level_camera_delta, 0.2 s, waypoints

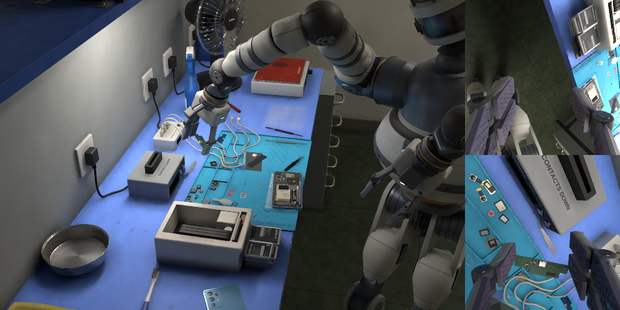R -96 682 1188, -32 92 23, -66 -39 65, 57. L 286 607 807, -38 88 28, -70 -47 54, 61. Camera 1576, 0 52 85, 100 1 0

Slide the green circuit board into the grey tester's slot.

R477495496494514523490 L500500500500500500500
